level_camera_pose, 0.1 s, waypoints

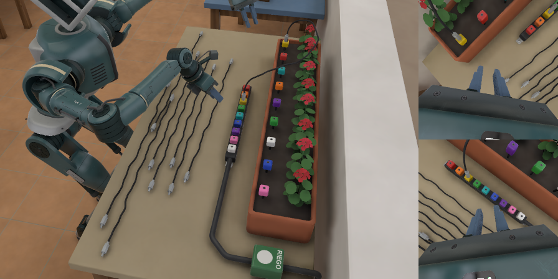R 22 844 1061, 53 83 18, 57 -20 -80, 25. L 170 805 1482, 35 89 -29, -89 23 -39, 24. Base. Camera 1000, 0 70 71, 100 0 0
R506711515553583518557480420025 L542701620535589471411523461024 B500500500

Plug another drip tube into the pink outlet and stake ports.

R504710510547587514561479424025 L540701620533591475409523465022
